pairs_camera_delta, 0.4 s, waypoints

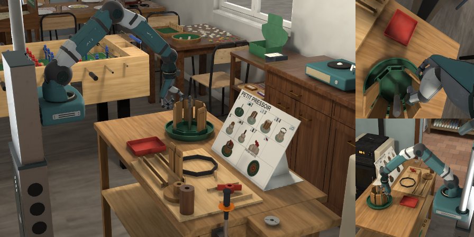R -4 -64 2550, 60 72 35, -80 59 14, 24, tips 16 18 109, 17 72 107, 7 43 74. Base. Camera 1882, 0 -93 -37

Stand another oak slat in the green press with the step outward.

position x=-2 y=-51 z=-61 rotation rx=+0.0 ry=+21.6 rz=+8.4 grip=-3 thumb thumb_x=+0 thumb_y=+4 thumb_z=-4 index index_x=+0 index_y=-2 index_z=+0 middle middle_x=-1 middle_y=+0 middle_z=+0 | base forward=+0 left=+0 turn_left=+0.0
